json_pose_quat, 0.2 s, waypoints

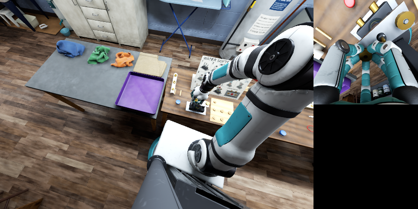R 436 70 944, 0 0 -100, -100 2 0, 23, tips 0 -19 146, 18 -6 146, 12 15 146, -11 16 146, -19 -6 146. Base. Camera -4 210 1674, 37 15 -92, 38 -93 0
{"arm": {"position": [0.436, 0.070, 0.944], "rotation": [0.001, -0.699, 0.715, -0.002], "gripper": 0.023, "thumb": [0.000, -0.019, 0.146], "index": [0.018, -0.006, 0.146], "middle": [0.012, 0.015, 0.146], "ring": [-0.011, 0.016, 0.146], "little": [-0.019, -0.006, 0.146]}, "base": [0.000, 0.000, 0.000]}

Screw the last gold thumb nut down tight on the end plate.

{"arm": {"position": [0.436, 0.071, 0.938], "rotation": [0.000, -0.691, 0.723, -0.002], "gripper": 0.008, "thumb": [0.000, -0.011, 0.142], "index": [0.008, -0.003, 0.141], "middle": [0.004, 0.007, 0.140], "ring": [-0.003, 0.007, 0.140], "little": [-0.007, -0.003, 0.140]}}
